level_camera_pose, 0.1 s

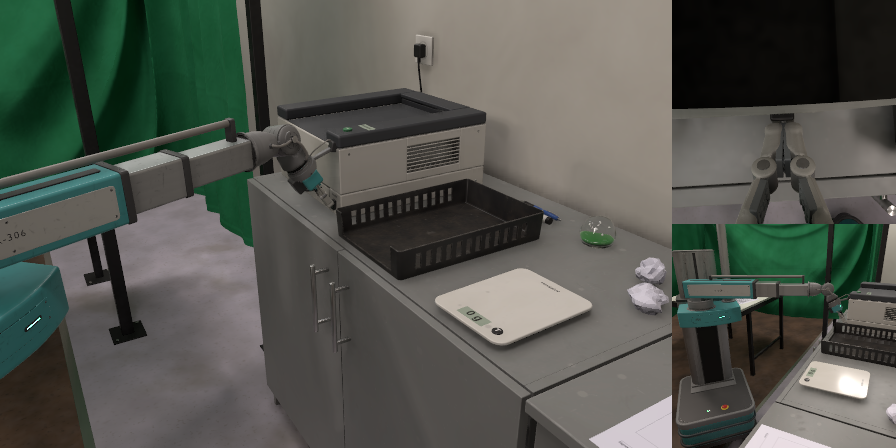R -37 526 1350, 49 84 24, 44 0 -90, 0. Camera 571, -1 40 92, 100 4 0
R491632588549584524544500410000

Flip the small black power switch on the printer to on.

R492632588549583524544500410000
